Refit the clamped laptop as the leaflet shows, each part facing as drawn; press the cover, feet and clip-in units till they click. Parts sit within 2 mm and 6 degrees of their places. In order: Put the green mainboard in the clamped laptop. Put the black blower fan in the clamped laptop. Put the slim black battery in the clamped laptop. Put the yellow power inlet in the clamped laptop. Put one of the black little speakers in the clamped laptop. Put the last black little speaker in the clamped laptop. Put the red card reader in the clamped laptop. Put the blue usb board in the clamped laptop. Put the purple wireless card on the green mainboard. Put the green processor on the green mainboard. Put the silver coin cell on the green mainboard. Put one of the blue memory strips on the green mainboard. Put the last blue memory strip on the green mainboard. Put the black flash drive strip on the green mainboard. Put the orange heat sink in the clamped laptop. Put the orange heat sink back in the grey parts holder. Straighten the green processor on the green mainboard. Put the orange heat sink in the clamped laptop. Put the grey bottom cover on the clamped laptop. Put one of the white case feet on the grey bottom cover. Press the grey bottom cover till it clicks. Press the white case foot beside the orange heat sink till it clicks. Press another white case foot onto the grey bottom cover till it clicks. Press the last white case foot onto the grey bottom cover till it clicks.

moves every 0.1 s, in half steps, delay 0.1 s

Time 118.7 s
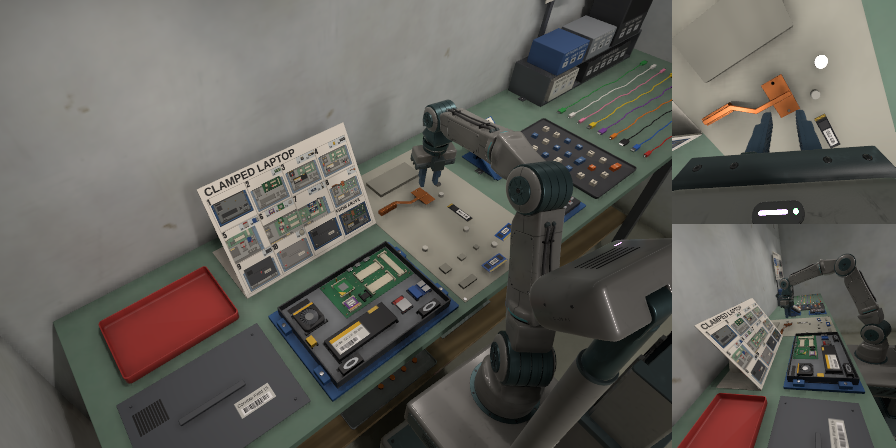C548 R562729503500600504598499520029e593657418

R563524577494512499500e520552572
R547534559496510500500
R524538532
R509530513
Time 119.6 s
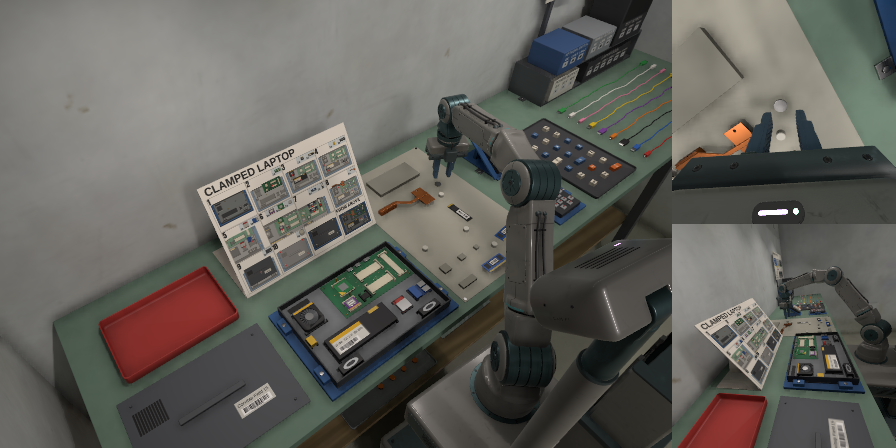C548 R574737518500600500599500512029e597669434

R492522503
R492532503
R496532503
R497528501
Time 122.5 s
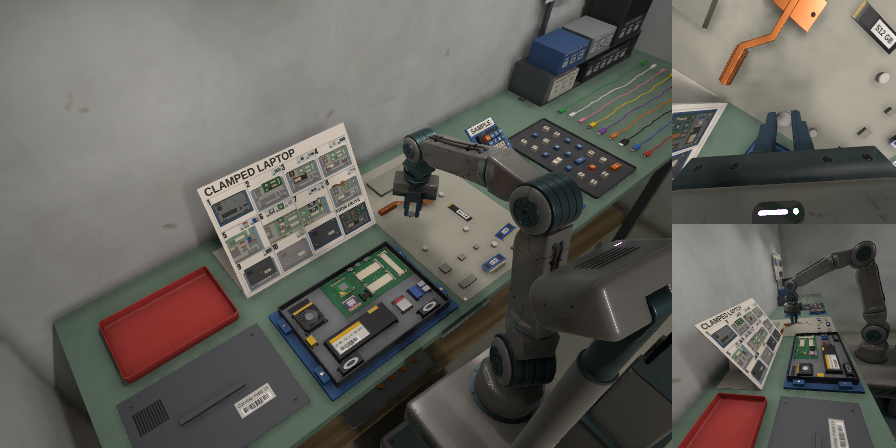C548 R544731470501600501597499477018e588649399

R443500403499518502500
R443498401499518502500
R445498402500518500500
R444500404498518499500
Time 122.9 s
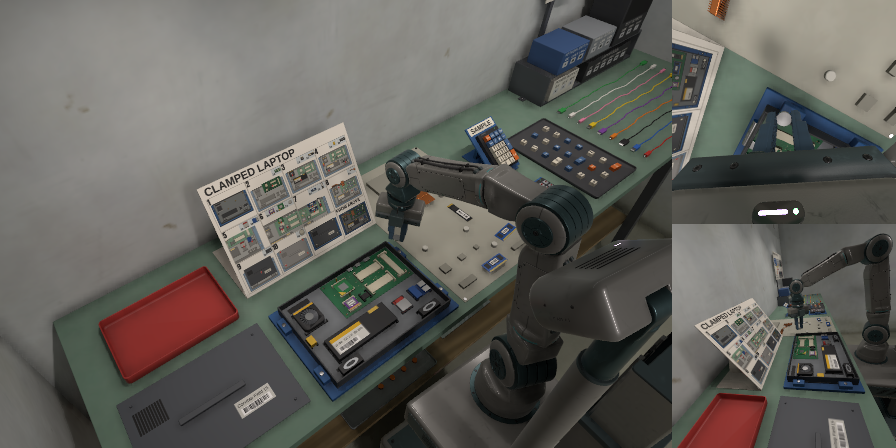C548 R532731449501600501594500465018e586646386

R443500403497518501500
R443500401499518502500
R445502402500516500500
R447506408500516500500
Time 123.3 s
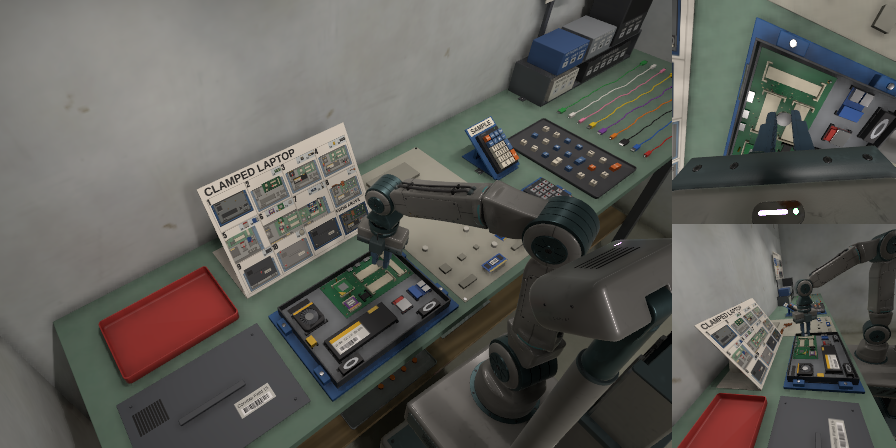C548 R520731428501600501588500452018e586645378

R453514419498516499500
R469526445
R485532475499504502500
R495522493
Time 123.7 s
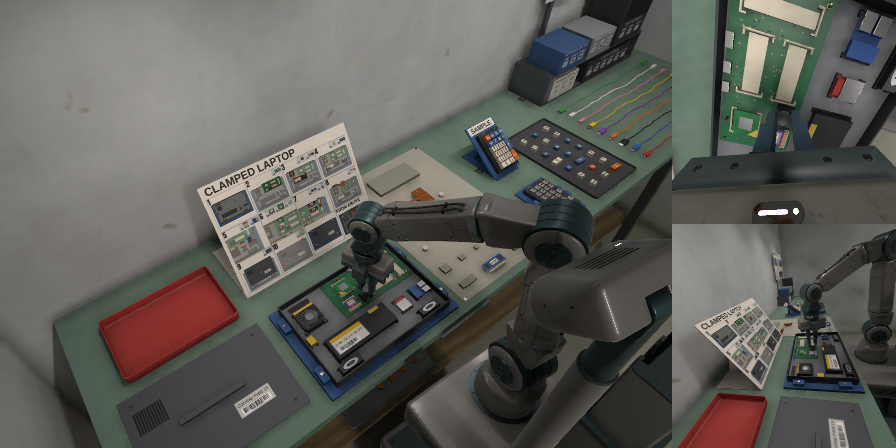C548 R512735414502600501584499445018e585645377

hold
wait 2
R502502501
R502504501
R500506500
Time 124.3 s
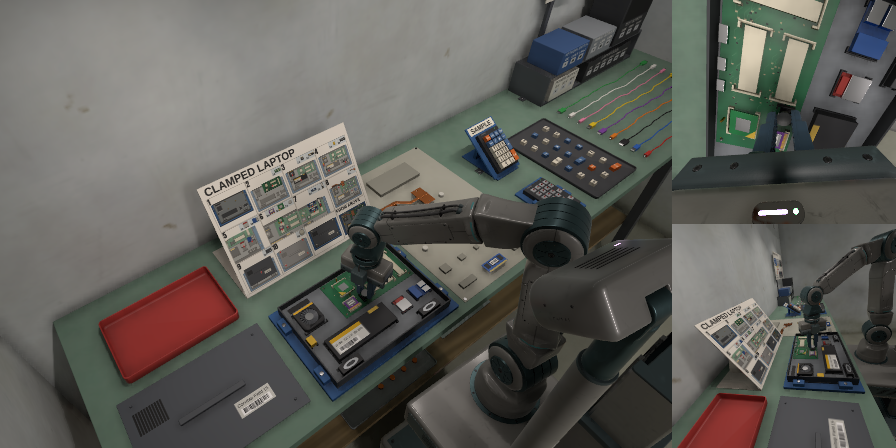C548 R512737413501600500583500445018e584645378

R500508500
hold
hold
R500500500
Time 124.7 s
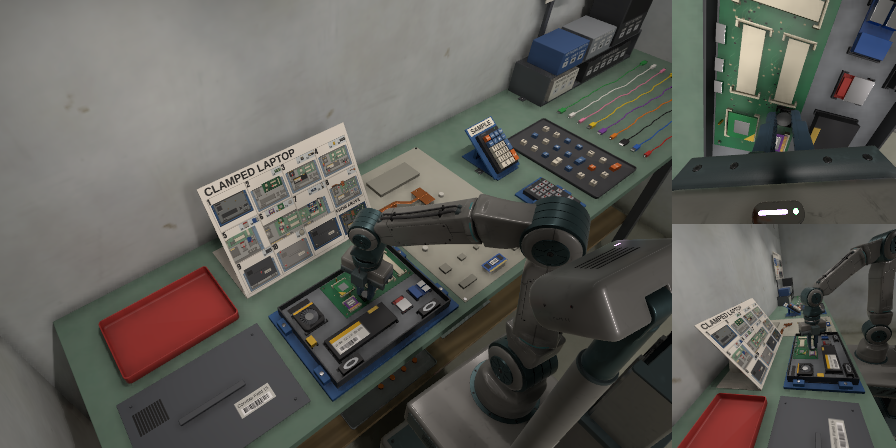C548 R512738413501600501583500445018e584645378

hold
R500500500500500500510
R500500500500500500508
hold
hold
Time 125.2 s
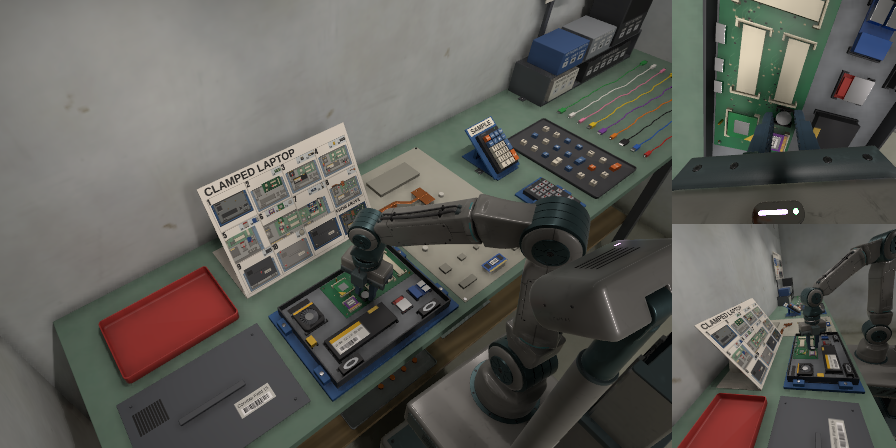C548 R512738413501600501583500445026e584645378

R502498501
R505484498
R511470496500498500500
R518472495500488500500
R521482494500476500500
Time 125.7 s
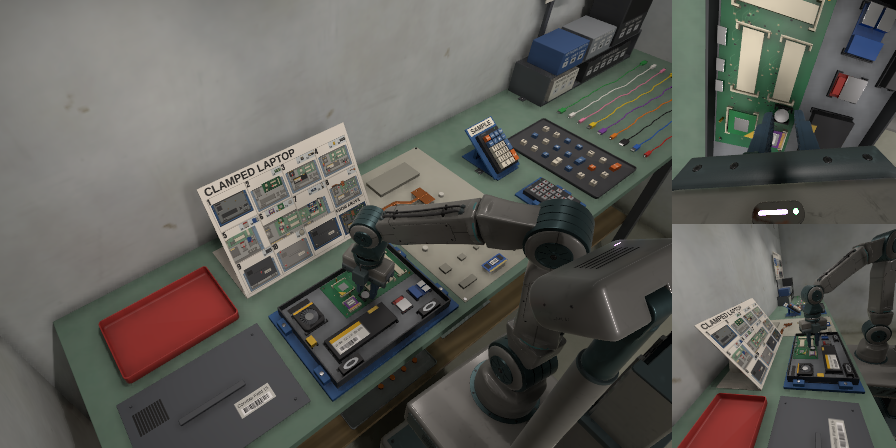C548 R513735413501600501584500445026e585645376

R521492494500468500500
R520496496500464500512
R520498496500464500500
R519498494500462500500
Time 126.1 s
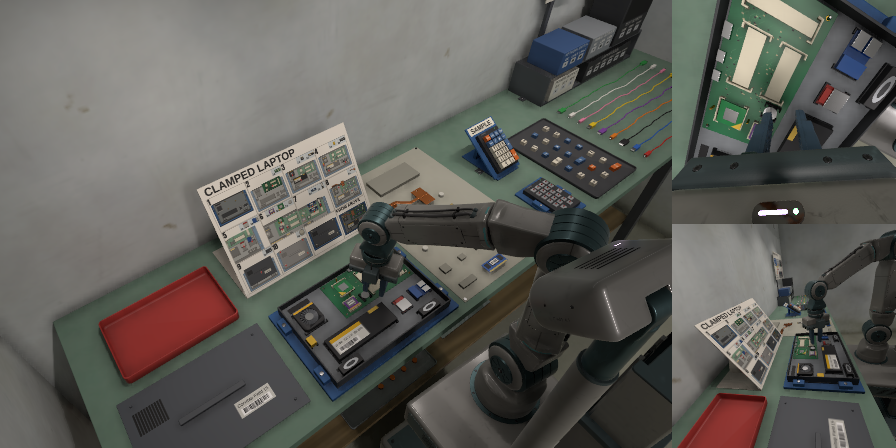C548 R517733412500600501593500464038e588645370

R519500494501462498500e505502476
R518500495499462497500
R518500495500464500500
R518500495500464500500
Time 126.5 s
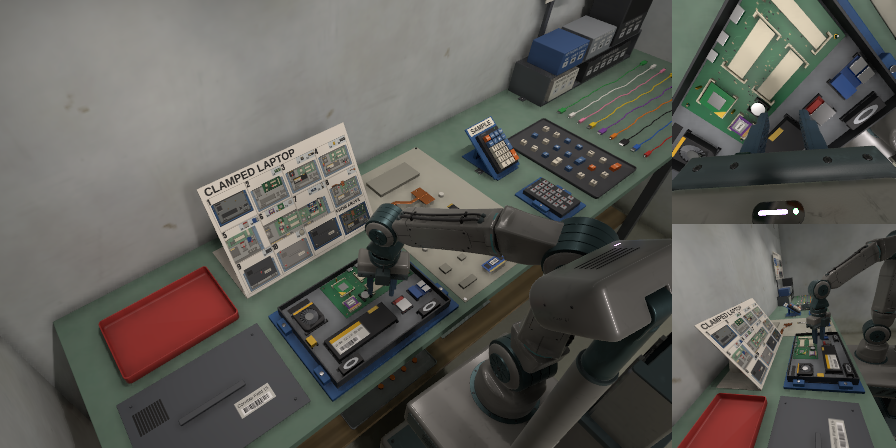C548 R521733411501600501600499491038e590645366

R521500494500462500500
R519500494500462500500
R519500494500464500500
R518500495500464500500
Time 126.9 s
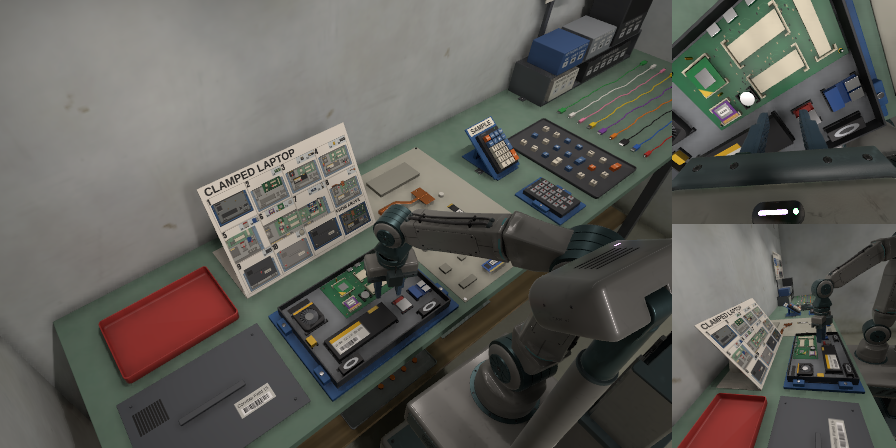C548 R525733409500600501598500519038e592645361

R520500496498462499500
R521500494501462498500
R518502495501464498500
R516504494500468500500
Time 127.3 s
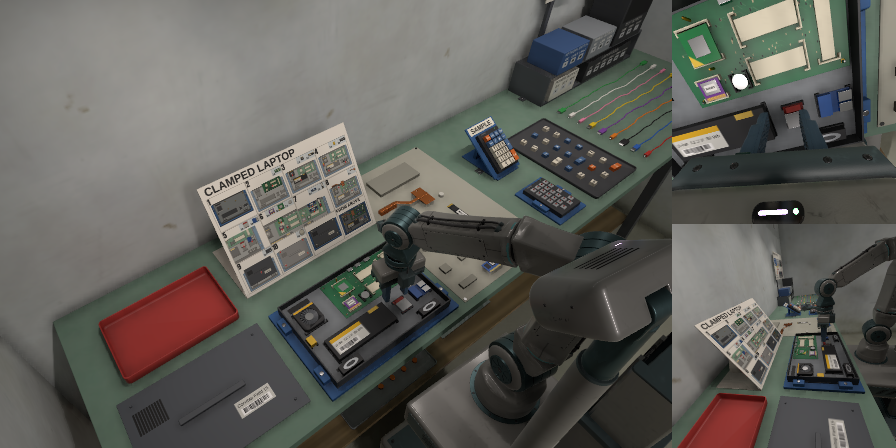C548 R529733408501600500589499545038e595646358

R518512495500480500500
R521518494500492500500
R512512497
R504504500
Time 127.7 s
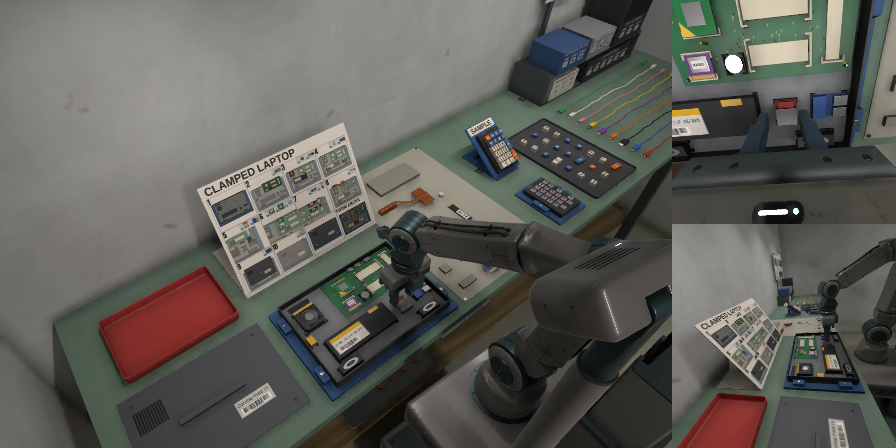C548 R533735407500600500581499559038e597646356

hold
R500500500
hold
R500506500
R499512502
R499516502
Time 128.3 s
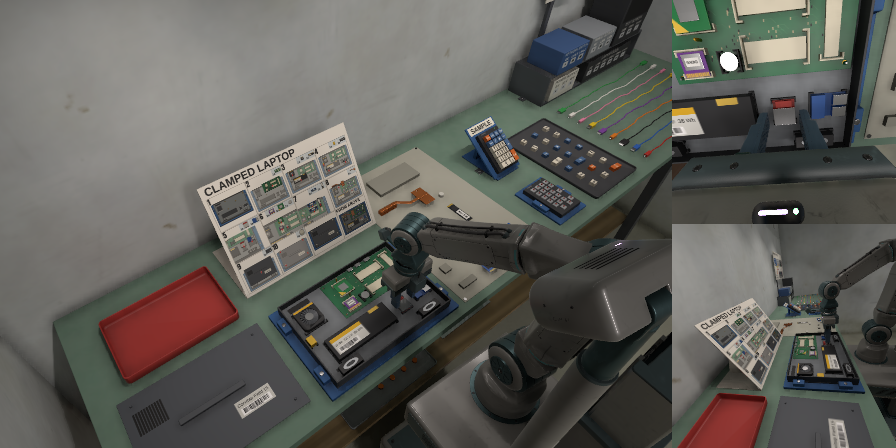C548 R533736407501600500581499559038e597646356

R502516501
R503514499
R500512500
R500508500
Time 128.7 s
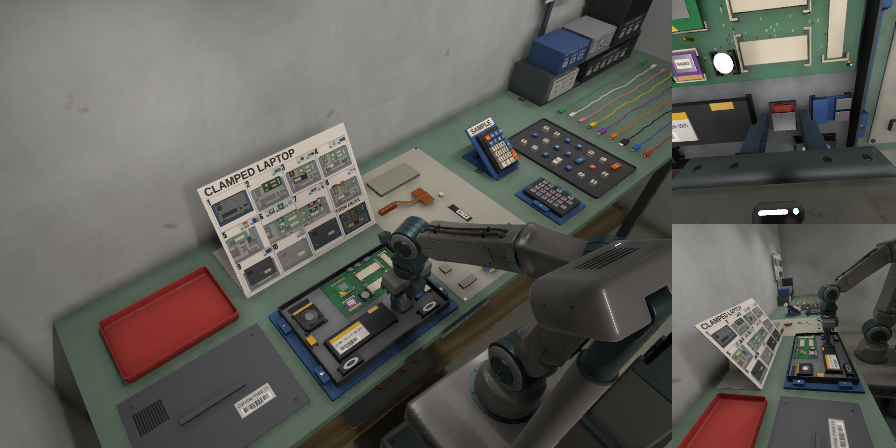C548 R533739407501600500581499559038e596646357

R500506500
R500502500
hold
R500500500500500500462
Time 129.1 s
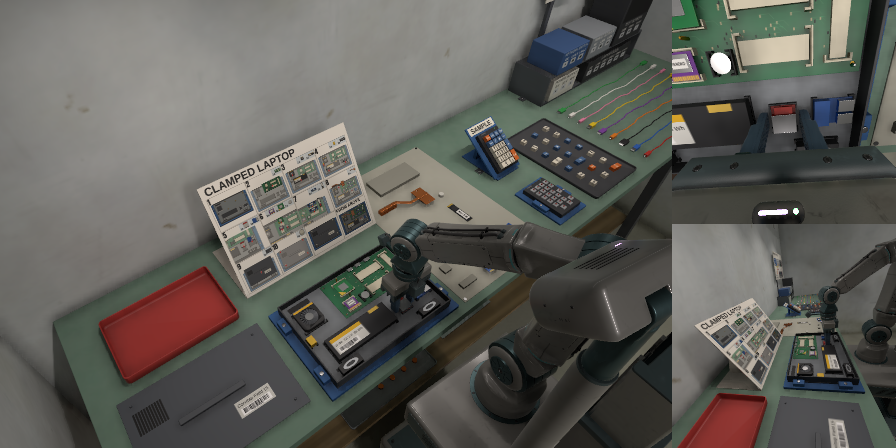C548 R533741407501600500581499559038e596646358

hold
R500500500
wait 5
R500496500
R500494500
hold
hold
R500494500500500500510
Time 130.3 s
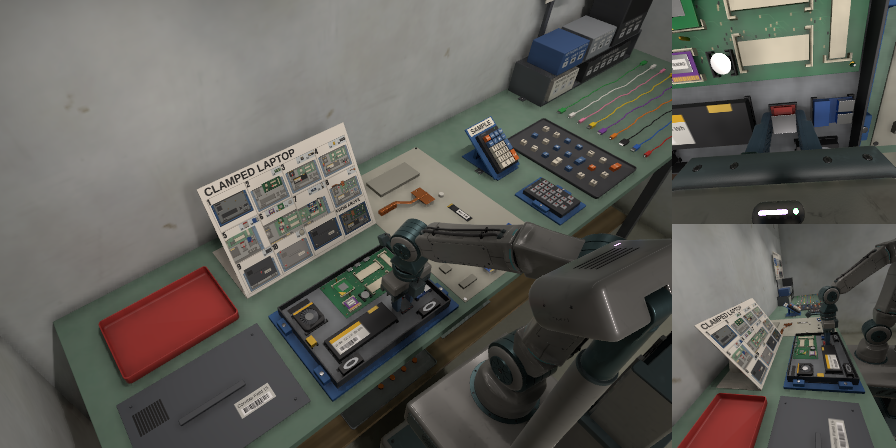C548 R533741407501600500581499559029e596646358

R500494500500500500506
hold
hold
R502490501
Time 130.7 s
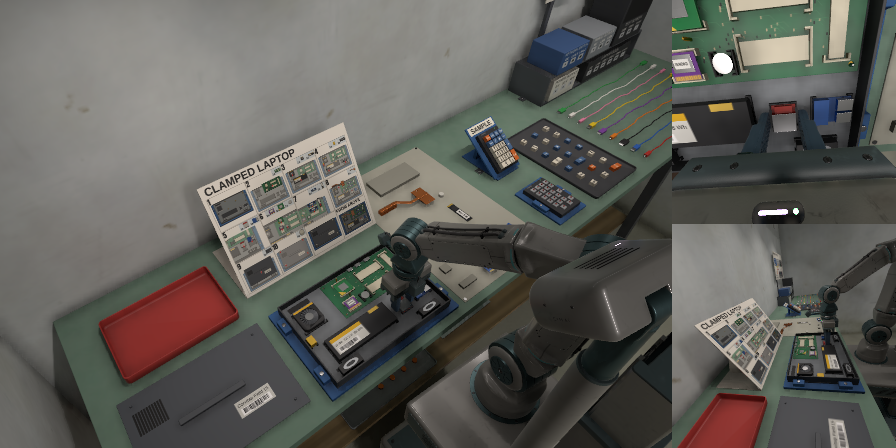C548 R533740407501600500581499559035e596646357

R502470501
R511458505500506500500
R525458512500520500500
R539466521500532500504
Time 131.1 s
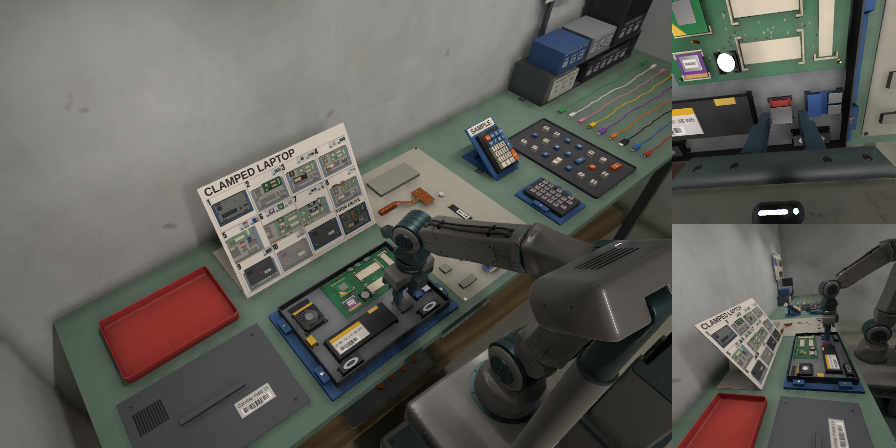C548 R535734408501600500583499556035e598646355

R549478524500536500500
R553488528500538500500
R556496527501538498500
R555498529501540498500
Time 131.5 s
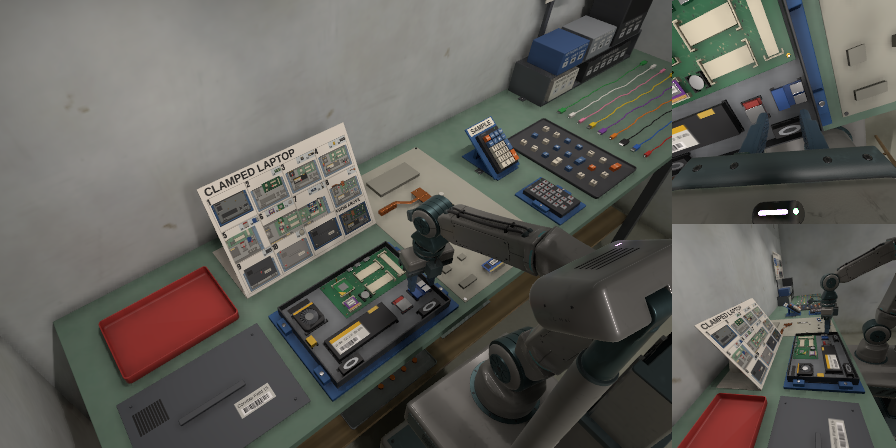C548 R545729413500600500595500532039e600648349

R555500529500540500500
R555500529500538500500
R555500529500538500500
R555500529501538498500
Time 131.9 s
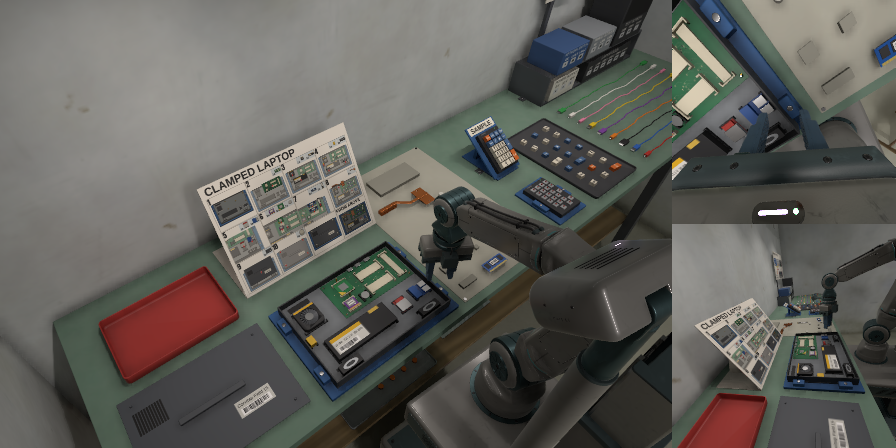C548 R557729419500600500600500503039e599648346

R557500530501540498500
R556500527500540500500
R556500527500538500500
R555500529500538500500
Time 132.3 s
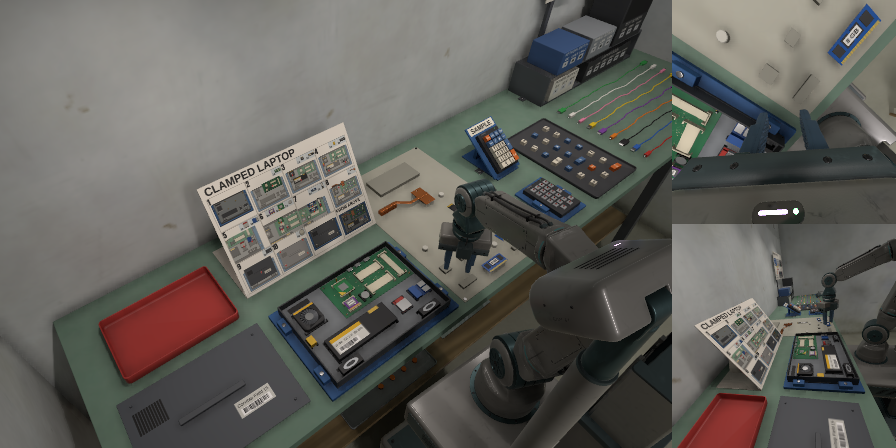C548 R569729425500600500597500474039e597649345

R555500529501538498500
R555500529501538498500
R555500529500538500500
R555502529500540500500
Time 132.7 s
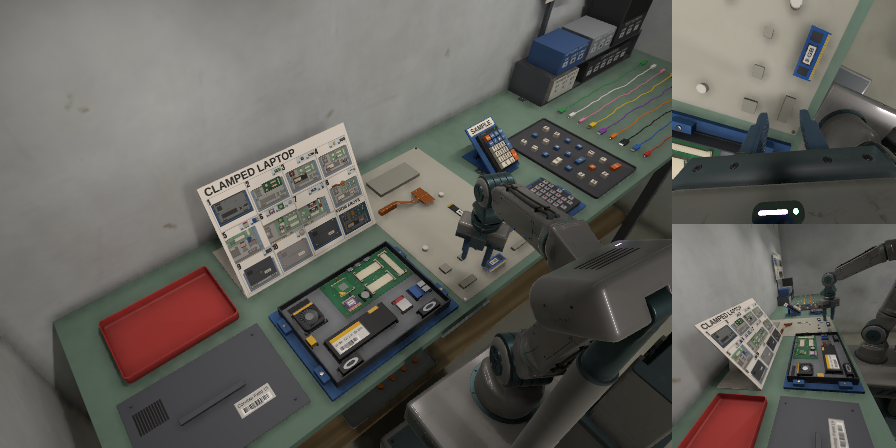C548 R580729431500600500586500448039e595648347

R556504527500540500500
R554510526501538498500
R549518526501536498500
R540524522500528500500
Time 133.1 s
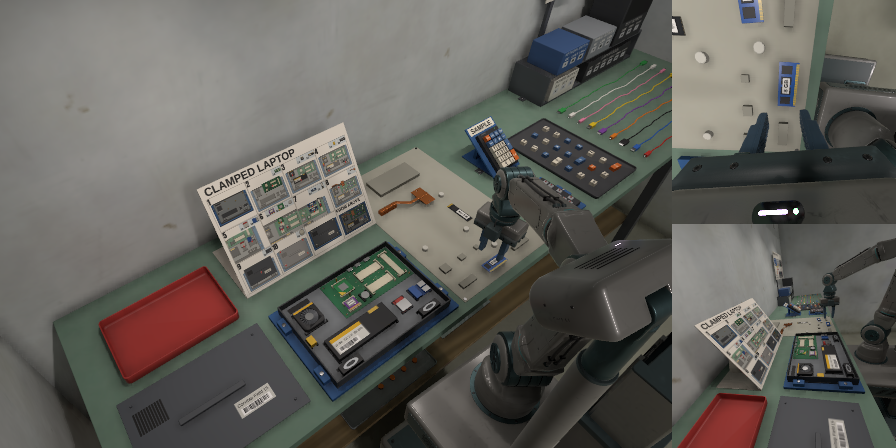C548 R592731437500600500567500426039e593647352

R528530516500516500500
R516528508500508500500
hold
hold
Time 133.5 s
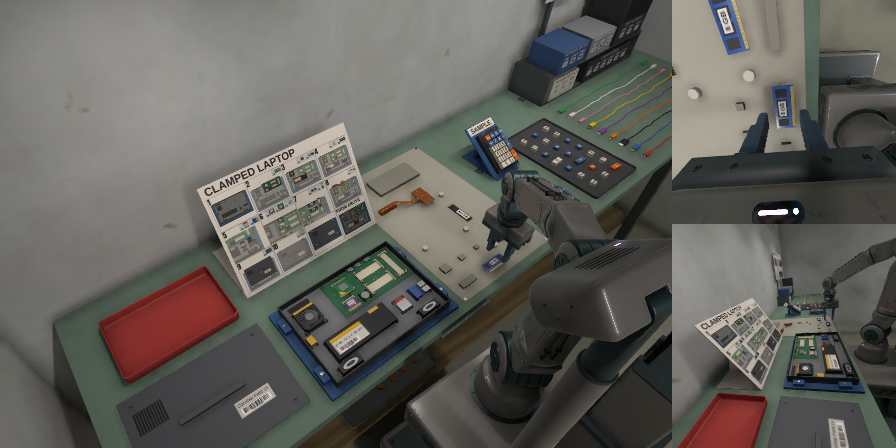C548 R597736440500600499558499419039e593646358

hold
hold
R498512499
R499524497
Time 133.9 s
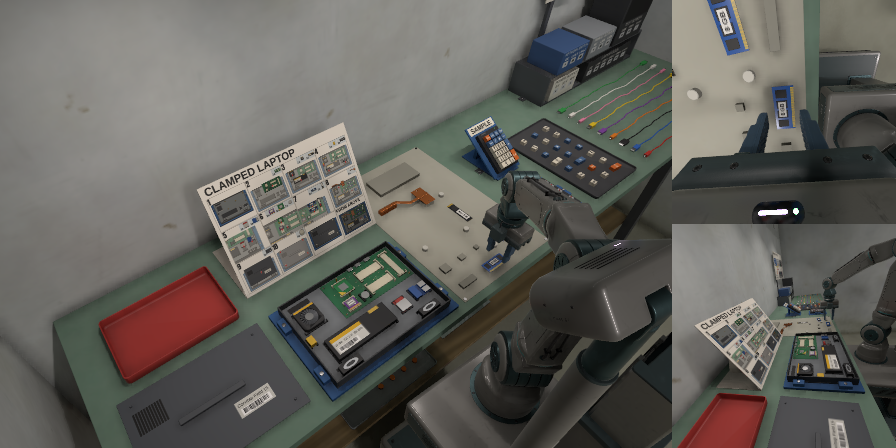C548 R597737440500600500558500419039e593646358

R501530498501500498500
R500532500
R500528500
R500522500
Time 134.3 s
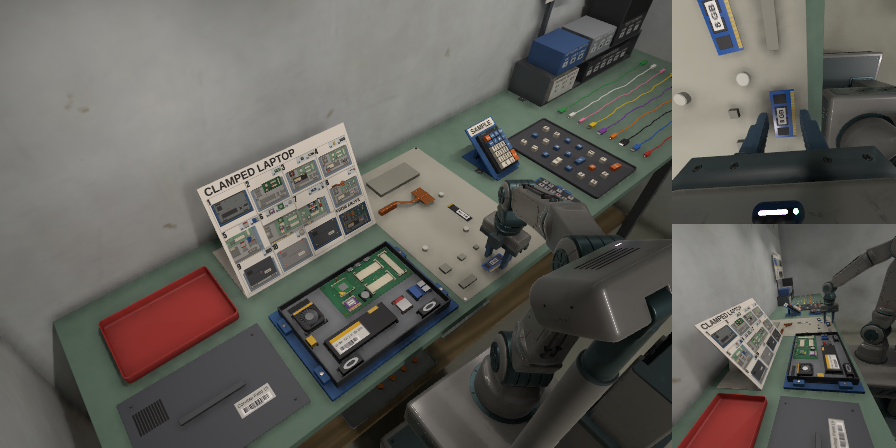C548 R597743439501600500558499419039e593645361

hold
hold
R500500500
R500500500500500500461
hold
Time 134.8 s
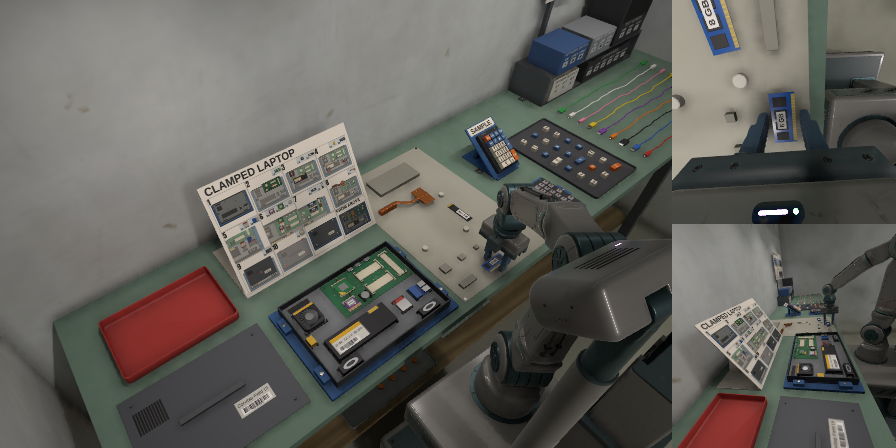C548 R597745439501600500558499419039e593645362

hold
hold
R500494500
R500480500
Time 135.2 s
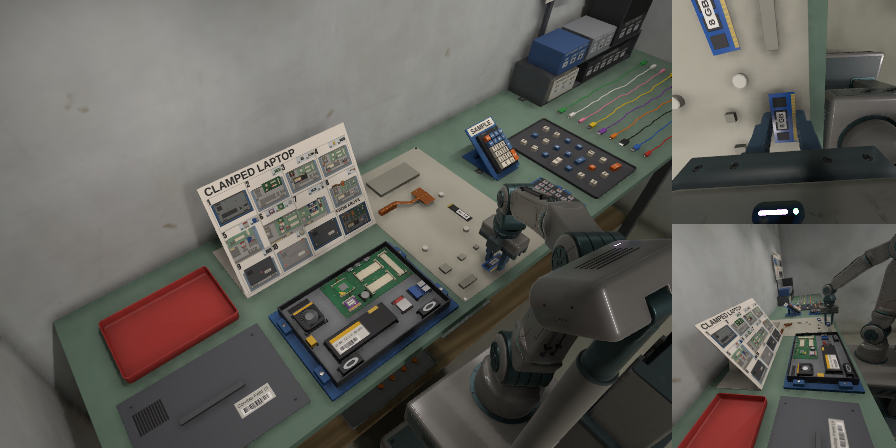C548 R597745439501600500558499419029e593645362

R494464499
R485448495
R464446491e490504466
R435456486
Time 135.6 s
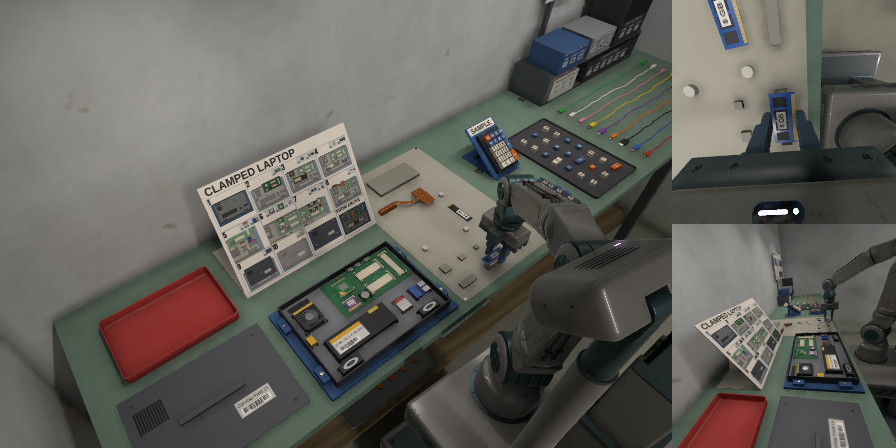C548 R594736439501600500558500419029e593646358

R411474481
R400490476499498502500
R400498476
R400500478
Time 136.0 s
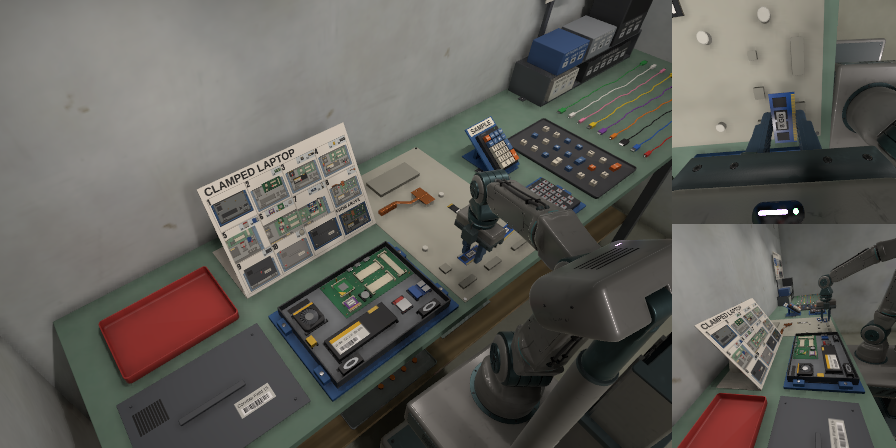C548 R576732434501600500559499419029e591647353

R398500477
R398500477
R398500477
R398502477
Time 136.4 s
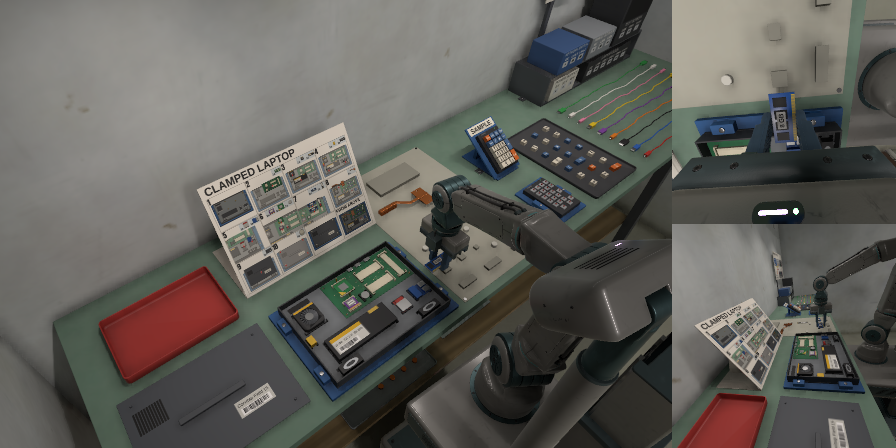C548 R554732430501600500559499419029e591646354

R400502478
R400500478
R403504480
R412514479499498502500
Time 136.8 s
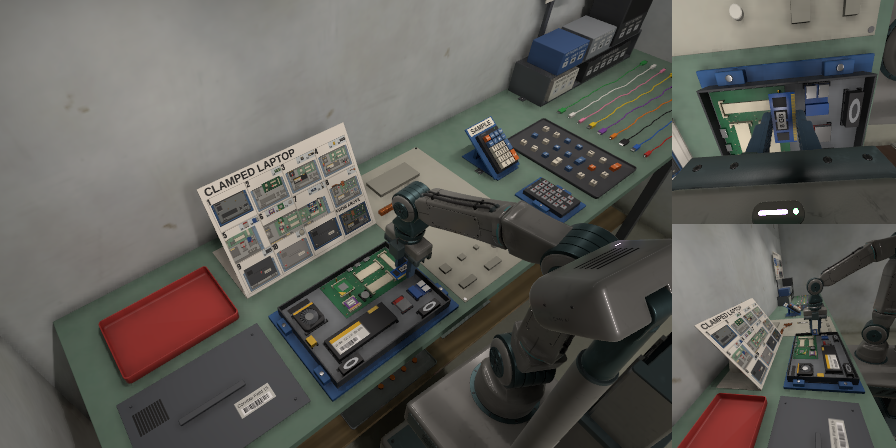C548 R533732425502600500559499419029e590645363

R434522485
R464528491
R487524498
R497512501
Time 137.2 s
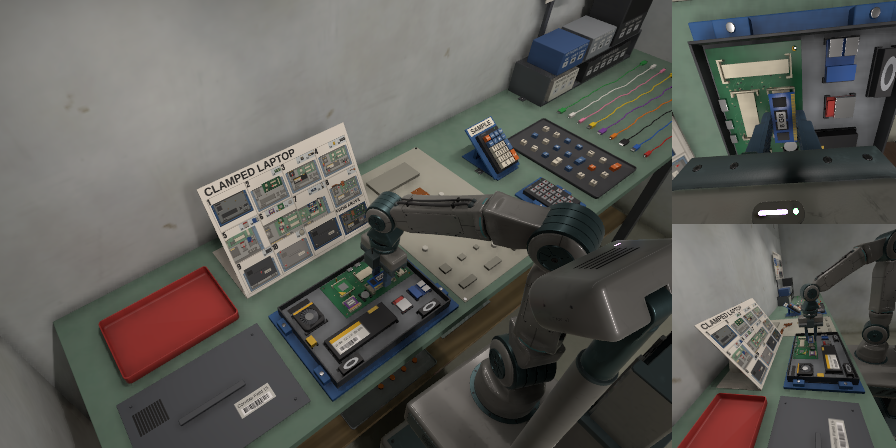C548 R521737422501600500559499420029e587645374

R500504500
hold
hold
R502504501
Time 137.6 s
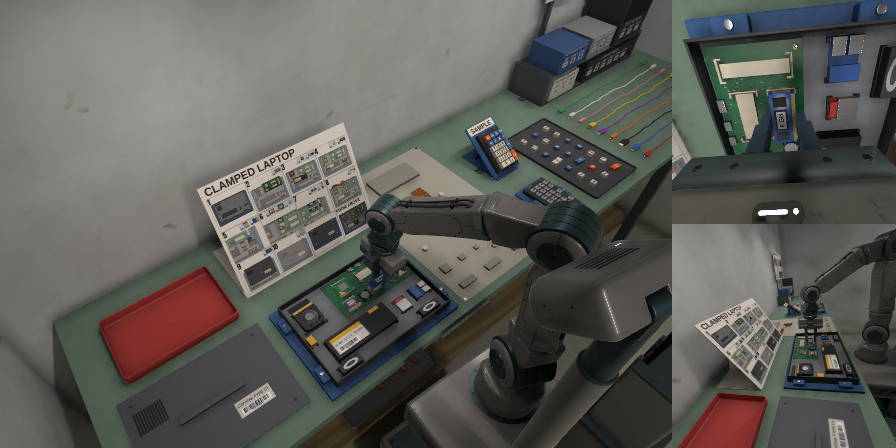C548 R521738422501600500559500420029e587645375

R502508501501500498500
R500510500
R500508500
R500506500
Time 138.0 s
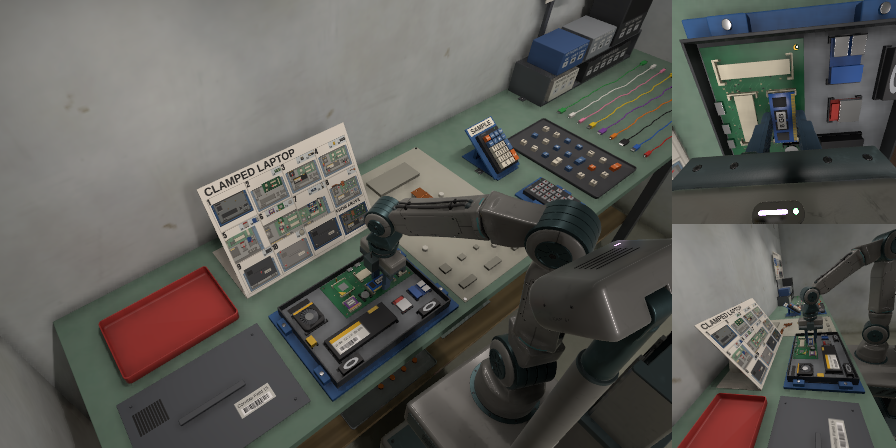C548 R521739422502600501559499420029e586645376

R500506500
hold
hold
R500502500500500500510
R500502500500500500506
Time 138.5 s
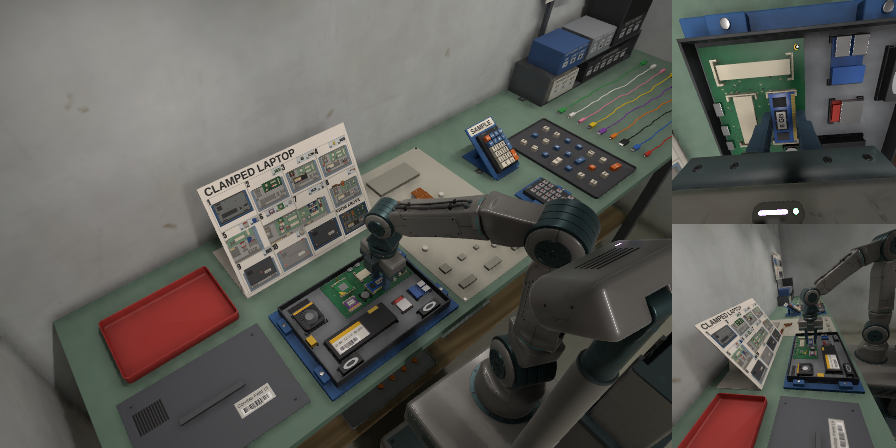C548 R521740422502600501559499420029e586645377

hold
hold
R500498500
R502482501
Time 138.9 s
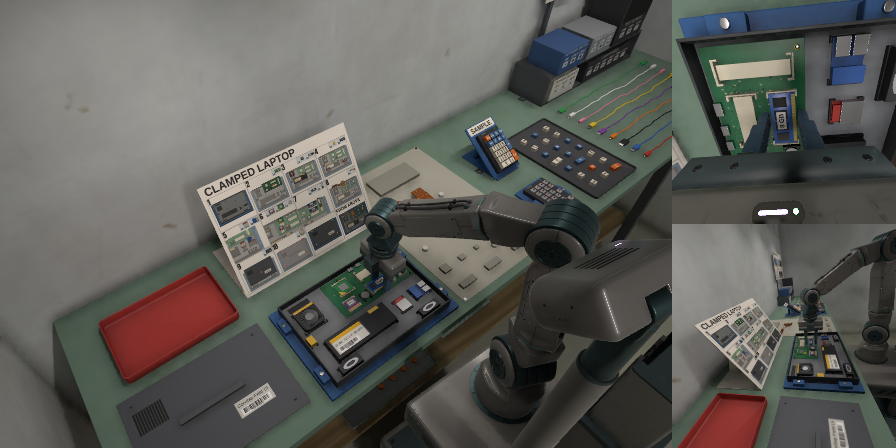C548 R521740422502600501559500420035e586645377

R505462503
R527452513
R551454527500498500500
R575468539
